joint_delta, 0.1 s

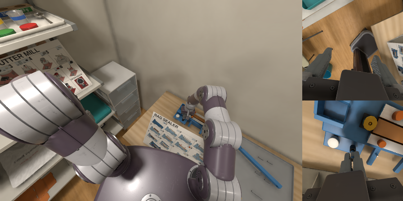R joints -4 58 20 76 0 27 0, 509 -157 96, 0 0 -100, 7 -100 0, 9. L joints 63 -16 27 120 0 49 -35, 173 411 391, 0 1 -100, 48 -88 0, 94. Torso joints 797. Base. Camera 15 18 905, 59 13 -80, 22 -97 0

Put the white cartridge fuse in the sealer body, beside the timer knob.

R500514502491500493501491 L501500500500500500499500 B500500500
